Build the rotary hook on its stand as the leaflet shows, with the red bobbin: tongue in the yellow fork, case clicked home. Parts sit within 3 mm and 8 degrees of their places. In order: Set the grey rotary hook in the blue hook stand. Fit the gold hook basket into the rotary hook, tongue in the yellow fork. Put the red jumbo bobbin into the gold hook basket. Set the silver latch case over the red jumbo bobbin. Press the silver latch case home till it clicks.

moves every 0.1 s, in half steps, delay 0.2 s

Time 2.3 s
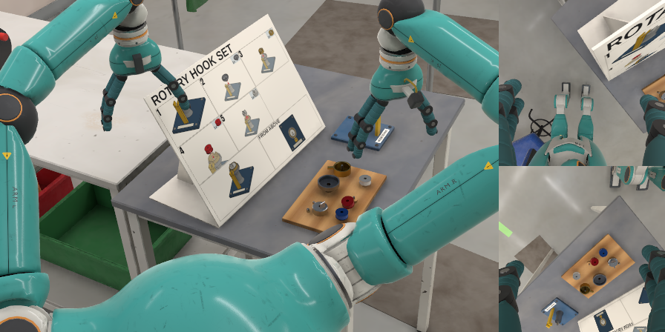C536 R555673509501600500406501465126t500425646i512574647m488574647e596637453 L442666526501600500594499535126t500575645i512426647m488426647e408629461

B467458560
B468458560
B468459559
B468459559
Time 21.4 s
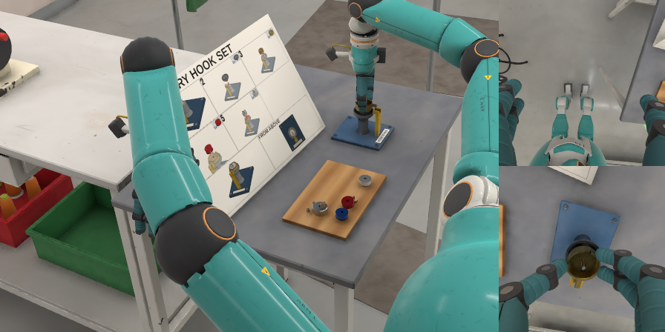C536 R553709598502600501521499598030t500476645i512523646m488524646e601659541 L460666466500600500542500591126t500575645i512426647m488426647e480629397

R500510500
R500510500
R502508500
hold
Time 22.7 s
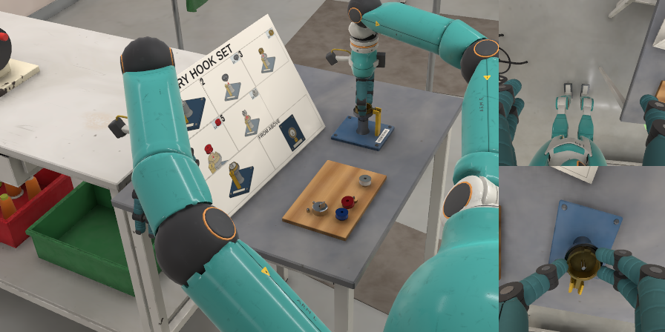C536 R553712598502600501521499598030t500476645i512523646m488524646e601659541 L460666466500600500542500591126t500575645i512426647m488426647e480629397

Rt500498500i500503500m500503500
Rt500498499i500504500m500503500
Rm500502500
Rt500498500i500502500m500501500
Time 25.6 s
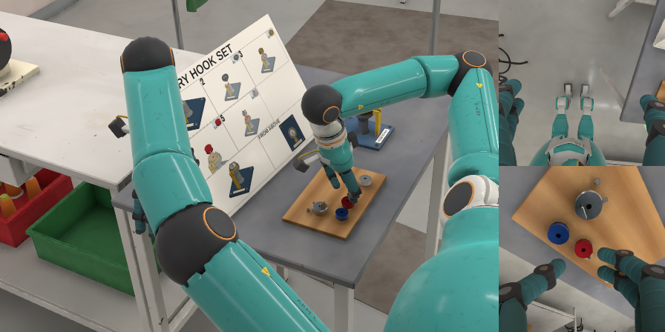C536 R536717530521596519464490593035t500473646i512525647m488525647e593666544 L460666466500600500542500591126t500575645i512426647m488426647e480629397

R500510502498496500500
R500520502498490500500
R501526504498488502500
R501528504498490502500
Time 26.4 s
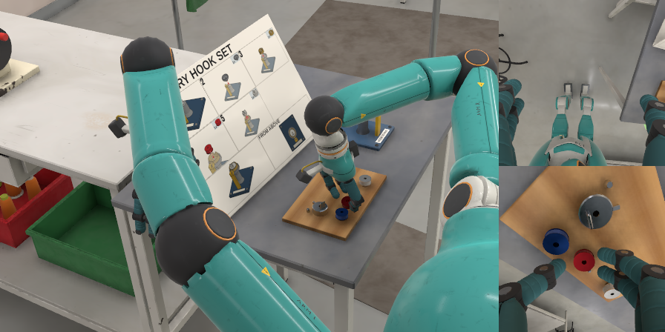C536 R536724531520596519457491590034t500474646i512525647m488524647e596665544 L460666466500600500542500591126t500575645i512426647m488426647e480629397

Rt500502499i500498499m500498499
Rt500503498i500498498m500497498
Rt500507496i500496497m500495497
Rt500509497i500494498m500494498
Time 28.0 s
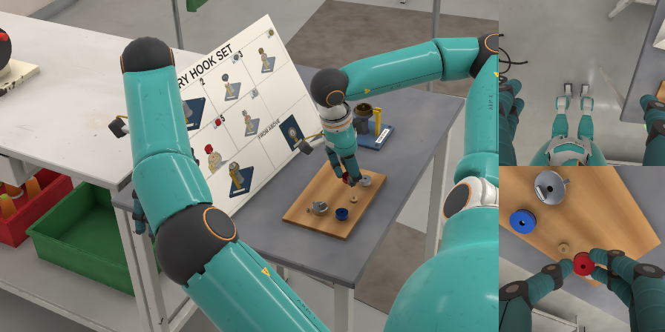C536 R539715544516598514472491596017t500482644i512516646m488517646e604652537 L461666466500600500542500591126t500575645i512426647m488426647e480629397

R523476593496524509500
R525478593496526509500
R525480593496526509500
R525482593496524507500
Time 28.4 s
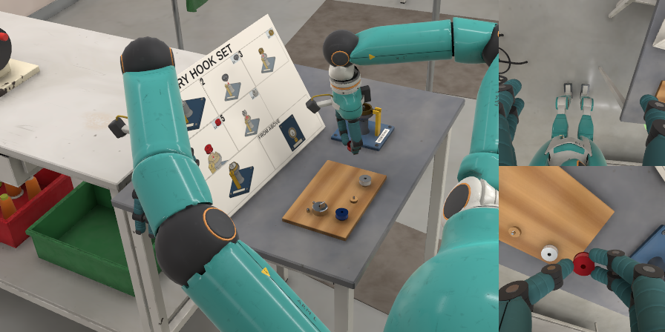C536 R543710562511599508488493599017t500482644i512516646m488517646e607647534 L461666466500600500542500591126t500575645i512426647m488426647e480629397

R523484593497524505500
R522488591494524507500
R521490584494524507500
R519496572497522505500
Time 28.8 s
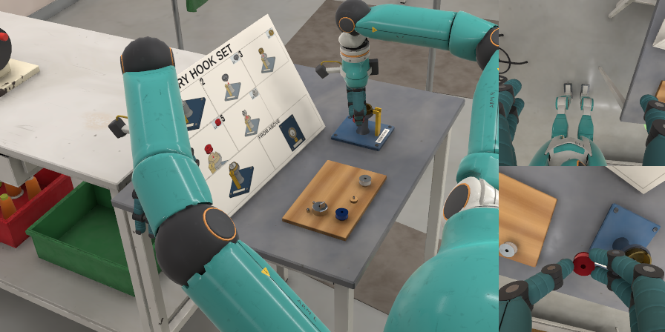C536 R549706584505600501510499599017t500482644i512516646m488517646e604653537 L460666466500600500542500591126t500575645i512426647m488426647e480629397

R515500556497518503500
R510506537498512502500
R506510520500508500500
R502506509
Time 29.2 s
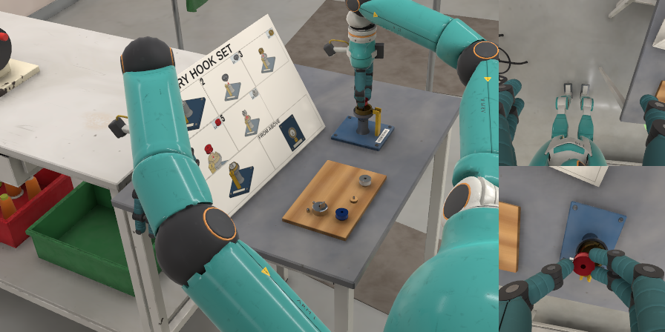C536 R552706597501600496523503597017t500482644i512516646m488517646e598662542 L460666466500600500542500591126t500575645i512426647m488426647e480629397

hold
hold
hold
R502504500498500500500
R502508502494500501500
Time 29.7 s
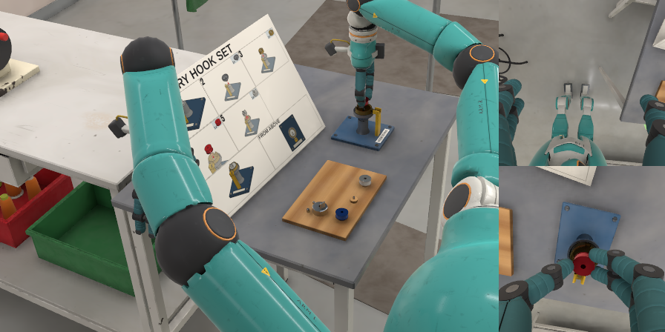C536 R553707598501600497525502597017t500482644i512516646m488517646e598662543 L460666466500600500542500591126t500575645i512426647m488426647e480629397

R500510502
R500508500
R502508498
R502508500
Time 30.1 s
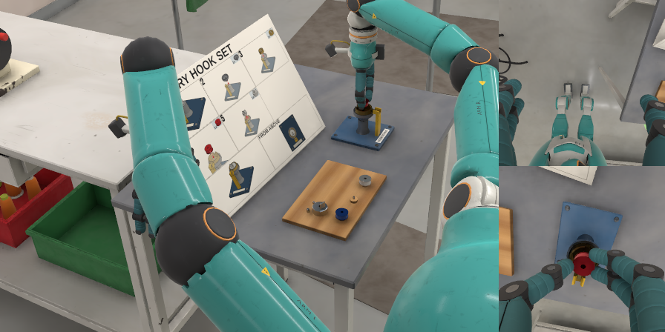C536 R553708598501600494525505597017t500482644i512516646m488517646e597664543 L460666466500600500542500591126t500575645i512426647m488426647e480629397

R500508500
R498508500
R500500500
hold
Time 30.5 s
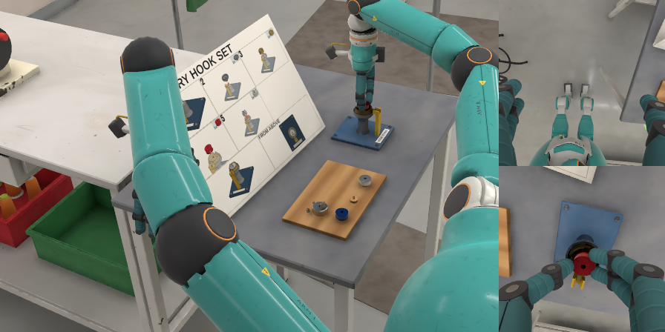C536 R553710598501600495525505597017t500482645i512516646m488517646e597664543 L461666466500600500542500591126t500575645i512426647m488426647e480629397

hold
hold
hold
hold
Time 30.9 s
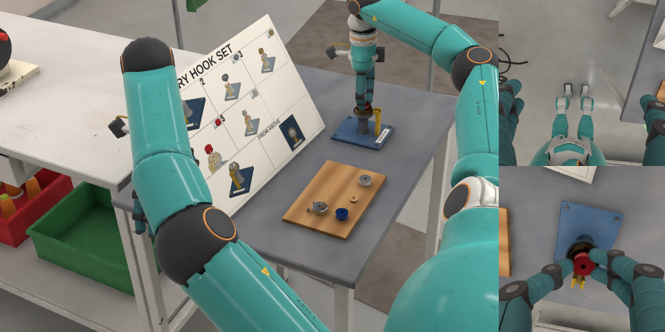C536 R553709598501600495525505597017t500482645i512516646m488517646e597664543 L460666466500600500542500591126t500575645i512426647m488426647e480629397

Rt500505499i500497500m500495499
Rt500501500i500499500m500499500
R498500500t500499500i500501500m500501500
Rt500498500i500502500m500502500
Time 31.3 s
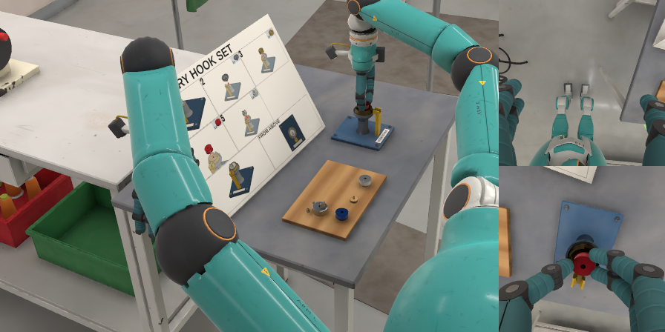C536 R553709598501600494525505597017t500482645i512516646m488517646e597664543 L460666466500600500542500591126t500575645i512426647m488426647e480629397

Ri500503500m500503500
Rm500502500
Ri500502500
hold
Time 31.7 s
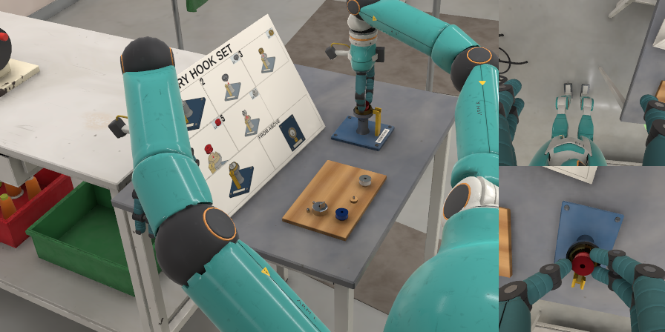C536 R553709598501600494525505597021t500480645i512518646m488519646e597664543 L460666466500600500542500591126t500575645i512426647m488426647e480629397

Rt500496500i500505500m500504500
R500498500t500495500i500506500m500505500
R500492500t500495500m500505500
R497484495
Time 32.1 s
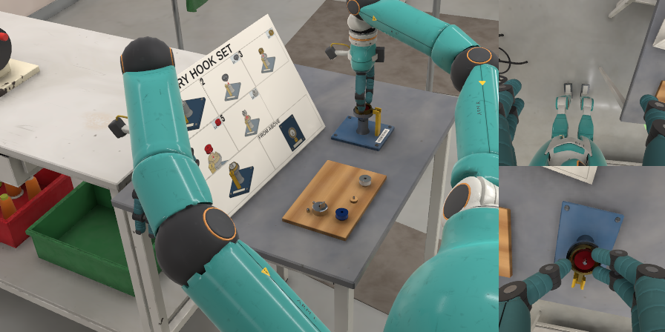C536 R553709598501600494525505597025t500478645i512520646m488521646e597664543 L460666466500600500542500591126t500575645i512426647m488426647e480629397

R493480486t500498500m500502500
R486480468i500501500
R478482450t500496500i500504500m500504500
R470488430502502500500
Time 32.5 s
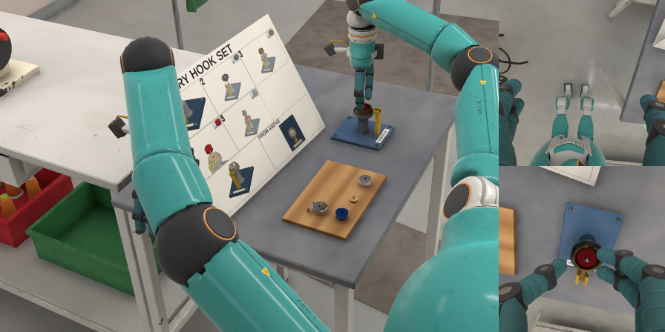C536 R552706596501600495525505597033t500474645i512524646m488525646e598662542 L460666466500600500542500591126t500575645i512426647m488426647e480629397

R465496417
R462502410500504500500
R460506410
R460510410500502502500
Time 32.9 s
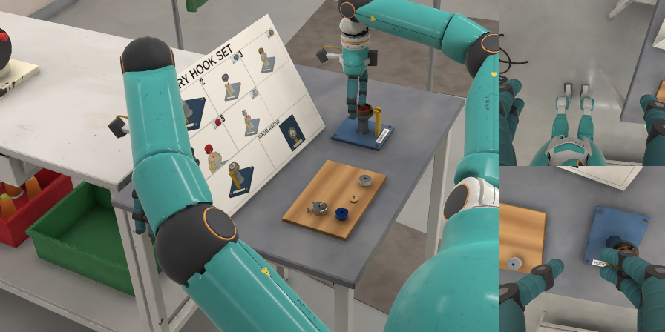C536 R546704583501600496526503597040t500471645i512528646m488528646e603654538 L461666466500600500542500591126t500575645i512426647m488426647e480629397

R460512410
R460512410500502502500
R462516412500502500500
R462520412502502500500
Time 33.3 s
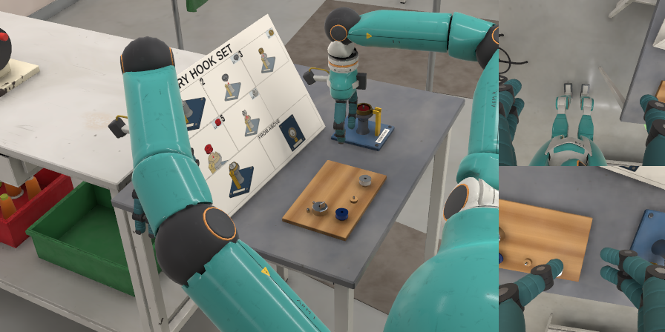C536 R536706560501600497527502596041t500470645i512528646m488528646e605649535 L461666466500600500542500591126t500575645i512426647m488426647e480629397

R462520412
R465522417500502500500
R467524425500502500500
R472522439500502502500
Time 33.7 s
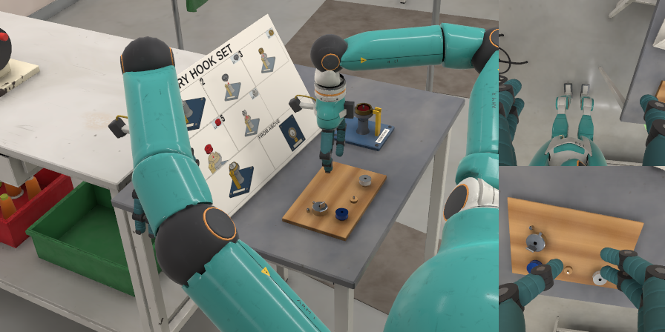C536 R529710544501600499529501596041t500470645i512528646m488528646e603652538 L460666466500600500542500591126t500575645i512426647m488426647e480629397

R479520453500502502500e472538516
R488518469
R494516482500500500500
R497508493
